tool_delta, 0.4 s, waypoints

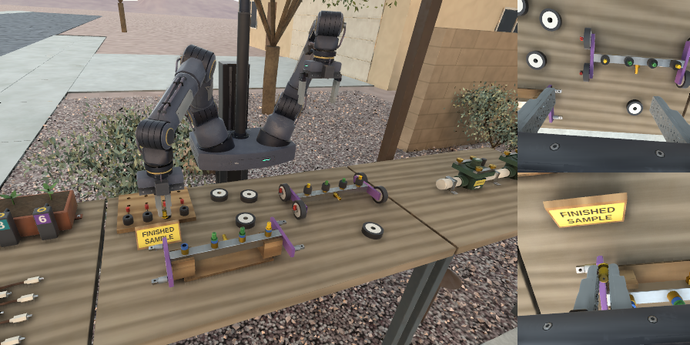R -230 490 662, 0 100 0, 93 0 36, 11. L 207 233 964, 0 100 0, 94 0 35, 110. Base. Camera 641, 3 47 88, 100 -6 0

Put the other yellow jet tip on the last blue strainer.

R425531503500500499496 L500500500 B501500500
